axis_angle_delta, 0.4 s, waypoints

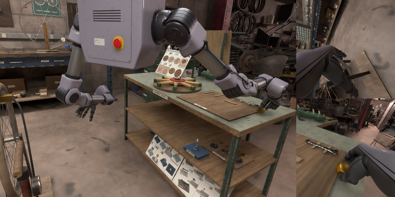R 619 -572 833, 20 34 -92, 89 -46 2, 34, tips 15 23 124, 23 71 126, 5 71 125, -11 40 64, -27 38 57. L 189 445 667, -52 1 -85, -22 -97 12, 96, tips 15 12 123, 26 -105 124, 5 -106 125, -16 -106 122, -40 -102 103. Base. Camera -624 -470 1232, 83 45 -33, 49 -87 4

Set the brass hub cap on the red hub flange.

right position: 0.0 0.0 0.8; gripper: 1.7; thumb: 0.1 1.4 -0.3; index: -0.1 -0.9 -0.2; middle: 0.0 -0.8 -0.2; ring: 0.0 0.1 -0.3; little: 0.0 0.1 -0.2
left position: 0.0 0.0 0.0; middle: 0.0 0.0 0.0
base: 0.0 0.0 0.0
